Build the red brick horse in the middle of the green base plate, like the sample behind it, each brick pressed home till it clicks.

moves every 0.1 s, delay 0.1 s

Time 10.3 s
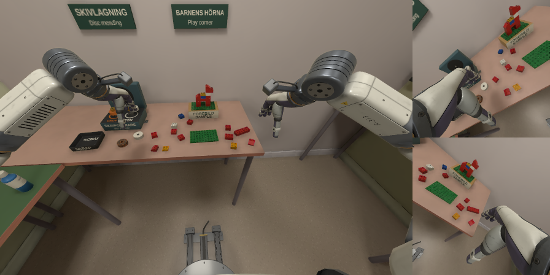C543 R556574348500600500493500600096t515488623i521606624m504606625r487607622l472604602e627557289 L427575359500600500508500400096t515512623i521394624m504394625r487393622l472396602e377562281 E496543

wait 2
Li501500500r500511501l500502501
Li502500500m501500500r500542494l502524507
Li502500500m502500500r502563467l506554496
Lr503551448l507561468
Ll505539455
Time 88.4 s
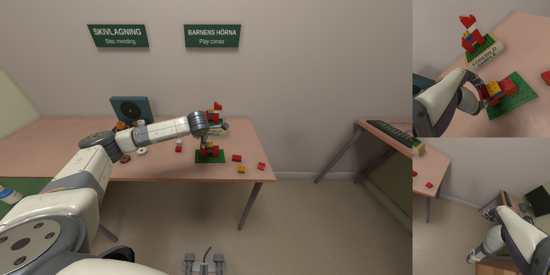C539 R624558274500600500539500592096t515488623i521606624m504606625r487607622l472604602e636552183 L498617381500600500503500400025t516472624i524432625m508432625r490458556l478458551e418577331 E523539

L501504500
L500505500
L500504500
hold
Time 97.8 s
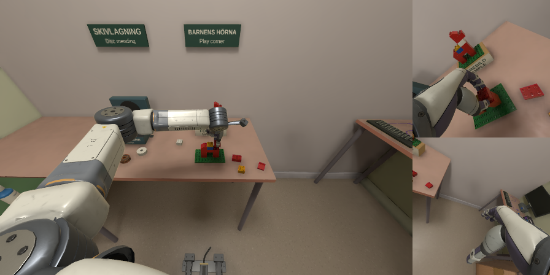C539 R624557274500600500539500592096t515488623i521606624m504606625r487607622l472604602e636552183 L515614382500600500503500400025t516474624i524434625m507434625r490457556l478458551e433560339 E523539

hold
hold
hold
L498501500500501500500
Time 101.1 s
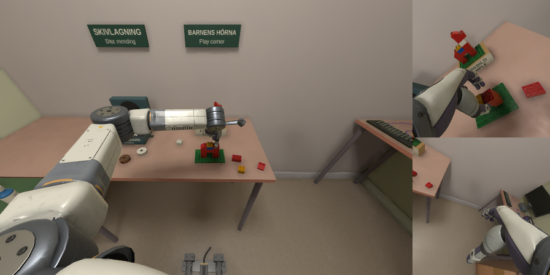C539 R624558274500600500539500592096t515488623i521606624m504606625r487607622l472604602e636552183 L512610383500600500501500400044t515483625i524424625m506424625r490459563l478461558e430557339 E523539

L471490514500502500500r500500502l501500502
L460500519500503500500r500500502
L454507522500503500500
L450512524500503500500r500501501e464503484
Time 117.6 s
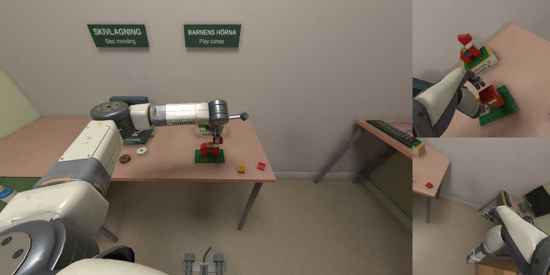C539 R624558274500600500539500592096t515488623i521606624m504606625r487607622l472604602e636552183 L513604382500600500506500400044t515483624i524424625m506424625r490459561l478459555e433554339 E523539

L519489494500515500500
L522496492500519500500r500500502l501501503
L522501492500520500500r500500502
L522503492500521499500r500500502e504501501
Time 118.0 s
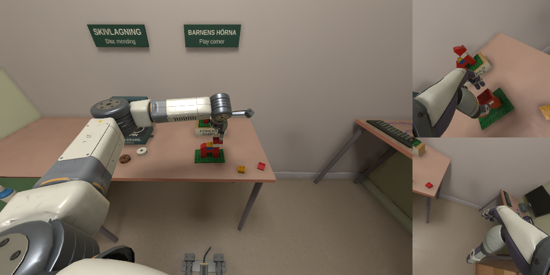C539 R624558274500600500539500592096t515488623i521606624m504606625r487607622l472604602e636552183 L521600379499600500485500401044t515483624i524424625m506424625r490459564l479461558e435554340 E523539

Re500500500 L521504493500520499500l500500501e503500501
L521505493500521500500r500501501
L520506493500521500500
L520505493500521500500
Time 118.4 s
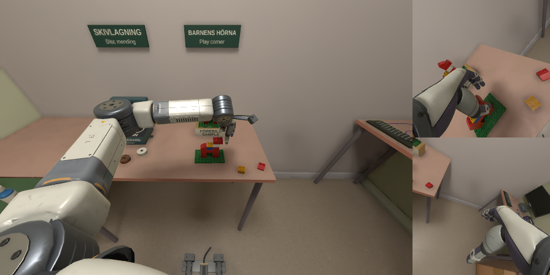C539 R624558274500600500539500592096t515488623i521606624m504606625r487607622l472604602e636552183 L529602376500600500458500409044t515483624i524424625m506424625r490459565l479461560e436554340 E523539

L519506493500520499500
L519506493500520499500
L519506494500520500500
L519506494500521500500
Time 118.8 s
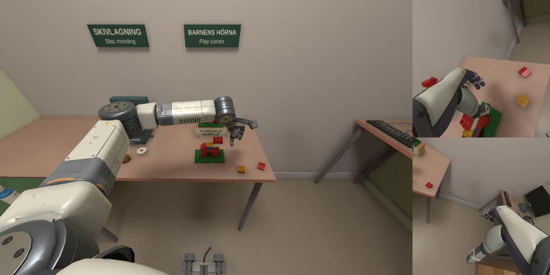C539 R624558274500600500539500592096t515488623i521606624m504606625r487607622l472604602e636552183 L538604373500600500432500427044t515483624i524424625m506424625r490460566l479461560e439557341 E523539

L519506494500521500500
L518506493500520499500e509504501
L519506493500520499500e511503501
L518506494500520500500
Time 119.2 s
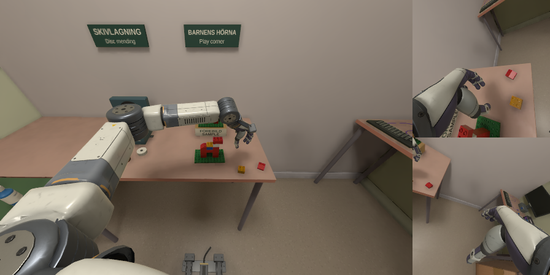C539 R624558274500600500539500592096t515488623i521606624m504606625r487607622l472604602e636552183 L545607371500600500414500449044t515483624i524424625m506424625r490460566l479461560e443559341 E523539

L519506494500521500500
L519506494500521500500
L519507493500521500500
L518507493500520500500
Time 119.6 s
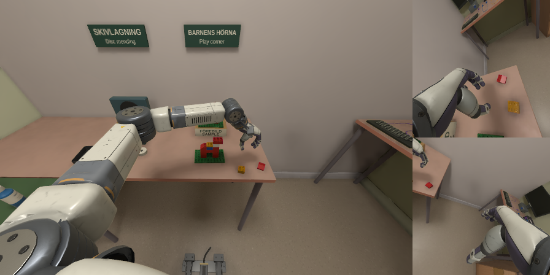C539 R624558274500600500539500592096t515488623i521606624m504606625r487607622l472604602e636552183 L553609368500600500403500475044t515483624i524424625m506424625r490460566l479461560e450562341 E523539

L518508493500521500500
L519508494500521500500
L519510494500521500500
L519511494500520500500
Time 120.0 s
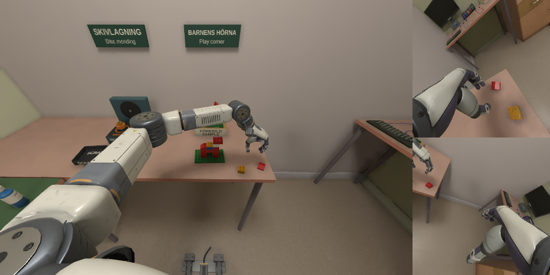C539 R624558274500600500539500592096t515488623i521606624m504606625r487607622l472604602e636552183 L559612366500600500400500500044t515483624i524424625m506424625r490460566l479461560e460566341 E523539

L518512494500520499500
L518514494500521500500
L516517494501521500500
L514520495501520500500
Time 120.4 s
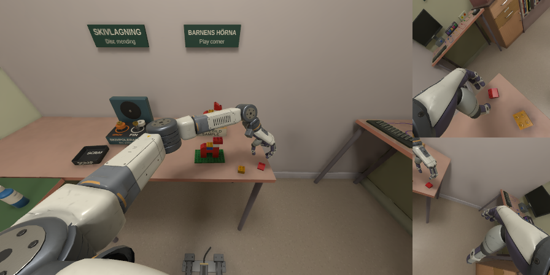C539 R624558274500600500539500592096t515488623i521606624m504606625r487607622l472604602e636552183 L567618363500600500405500531044t515483624i524424625m506424625r490460566l479461560e473571338 E523539

L509520497500514500500
L505518499500508500500
L501511499500504500500
L500504500
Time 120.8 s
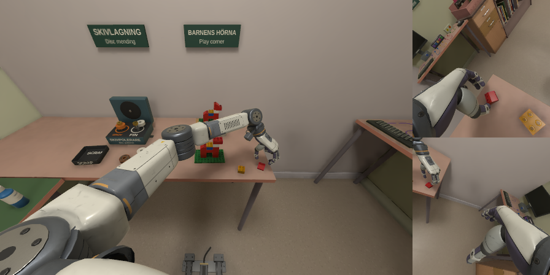C539 R624558274500600500539500592096t515488623i521606624m504606625r487607622l472604602e636552183 L570625363500600500410500544044t515483624i524424625m506424625r490460566l479461560e481574335 E523539

hold
hold
hold
L501508501
L501516501501499500500t500499500e502504499
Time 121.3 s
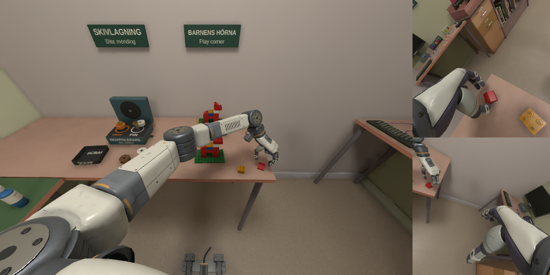C539 R624558274500600500539500592096t515488623i521606624m504606625r487607622l472604602e636552183 L570625363500600500411500545044t515483624i524424625m506424625r490460566l479461560e481574334 E523539

L501521500t500494500i499502500m500503500l500500499
L501519500t500496500i500504500m500505500l500499500
L500514500t500496500i500504500
L500510500t500497500i500504500m500505500
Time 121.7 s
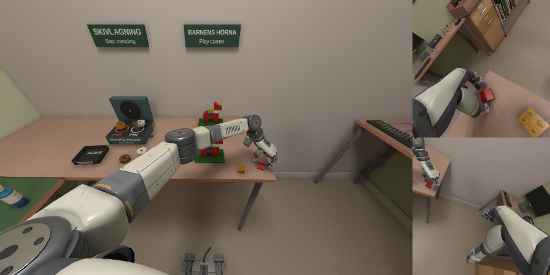C539 R624558274500600500539500592096t515488623i521606624m504606625r487607622l472604602e636552183 L570633363500600500410500545036t515479624i524427625m506428625r490460566l478461559e482577333 E523539

Lt500497500i500504500m500505500
Lt500497500i500504500m500505500l500501500
Lt500497500i500504500m500505500
Lt500501500i500504500m501500500
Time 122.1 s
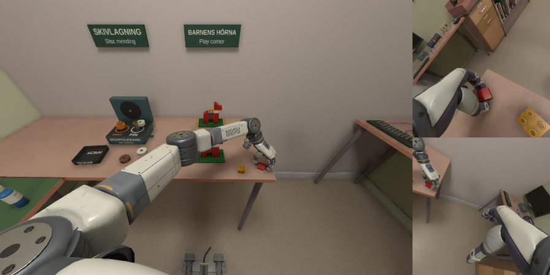C539 R624558274500600500539500592096t515488623i521606624m504606625r487607622l472604602e636552183 L570634363500600500410500544030t515477624i524431625m506432625r490460566l478461560e482577333 E523539

Li500504500m500499500
Lt501490498i499503499m500505498
Lt503472492i498510497m499514495r500499498l501499498
L500497501t505459484i497517494m499520492r500500497
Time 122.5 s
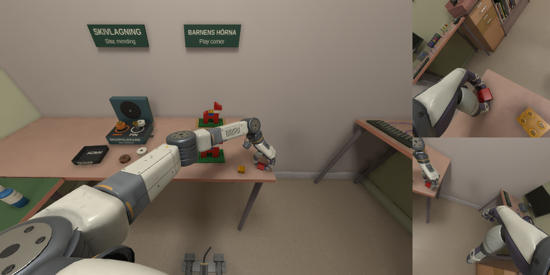C539 R624558274500600500539500592096t515488623i521606624m504606625r487607622l472604602e636552183 L570634363500600501410500544028t515476624i524433625m506433625r490460566l478461560e482577333 E523539

L499490501t504459482i498520493m499520491r500500497l501499497
L494484502500496500500t504459481i498521492m499521490r500500497
L487480504500489500500r500500497l501500498
L482480506500483500500r500500497l500500498
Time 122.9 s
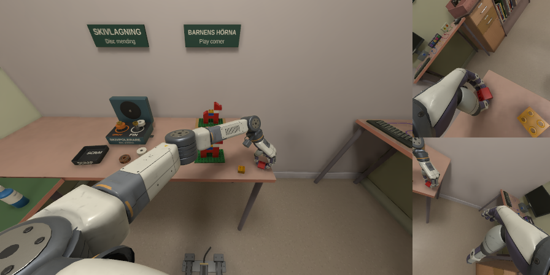C539 R624558274500600500539500592096t515488623i521606624m504606625r487607622l472604602e636552183 L568629364500600501408499539025t516474624i524433625m505434625r490460561l479460556e477575336 E523539

L480482507499480499500l500500498e461490513
L480484506499479499500r500499497l500500498
L480485506499480500500
L481486506500480500500r500499498l500499498
